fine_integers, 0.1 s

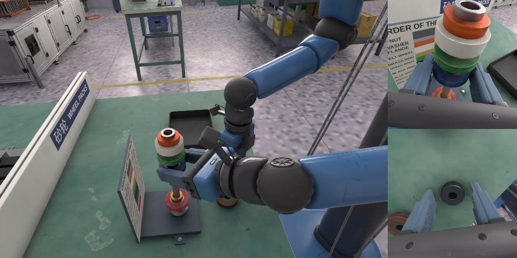R 309 -208 24, -1 0 -100, -95 -30 1, 54. L 513 -153 173, 40 -85 -34, -90 -43 0, 55. Camera 634 171 531, -36 -70 -62, -87 49 -4
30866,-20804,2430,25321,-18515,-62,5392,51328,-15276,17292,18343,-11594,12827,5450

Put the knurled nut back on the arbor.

30871,-20802,1722,25328,-18524,-33,4943,51382,-15249,15730,18348,-11576,12850,4478
